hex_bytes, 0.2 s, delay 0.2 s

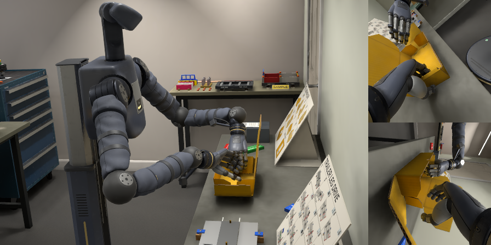R 153 643 1529, 83 56 0, 6 -10 99, 49, tips 15 15 124, 21 79 125, 4 79 125, -13 79 122, -27 81 109. L 163 710 1750, 0 100 0, 15 0 99, 23, tips 15 -31 123, 21 -68 125, 4 -70 125, -12 -69 122, -28 -68 109. Base. Camera 736, -2 28 96, 100 6 0

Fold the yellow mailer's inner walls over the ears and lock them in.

7CE69A74480DA209C57C7800800800800800800800800800800800800800800800800800800800800800F2B8027DE7F27F581B7FE80080E7FC80080F801800800800800800800
